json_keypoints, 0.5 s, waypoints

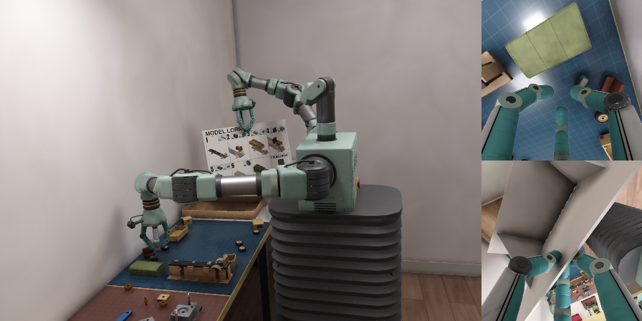R 444 -437 392, -17 20 -97, -63 73 26, 0, tips 0 -8 146, 5 5 146, -5 5 146. L 623 157 69, -2 0 -100, 100 4 -2, 26, tips 0 22 146, 18 -10 147, -18 -11 146. Base. Camera -151 1428 704, 31 -92 -23, -95 -30 -8
{"right": {"points": [464.6, -460.4, 508.2, 450.5, -444.3, 389.7, 437.9, -429.6, 394.9], "thumb": [0.0, -8.0, 145.9], "index": [5.1, 4.9, 145.8], "middle": [-4.9, 5.0, 145.7]}, "left": {"points": [625.1, 156.5, 189.0, 646.2, 157.8, 68.6, 599.8, 155.7, 69.4], "thumb": [0.0, 21.5, 146.4], "index": [18.4, -10.4, 146.5], "middle": [-18.2, -10.7, 146.3]}, "base": [0.0, 0.0, 0.000]}

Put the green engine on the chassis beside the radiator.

{"right": {"points": [464.3, -460.3, 510.0, 458.6, -454.0, 388.0, 429.0, -419.5, 400.2], "thumb": [0.0, 15.1, 130.3], "index": [-21.7, -12.6, 121.2], "middle": [21.3, -12.6, 121.2]}, "left": {"points": [660.2, 143.3, 161.3, 678.7, 156.9, 41.3, 640.8, 130.7, 41.3], "thumb": [0.0, 21.6, 146.0], "index": [17.6, -10.2, 146.1], "middle": [-18.0, -10.5, 146.0]}, "base": [0.0, 0.1, 0.000]}
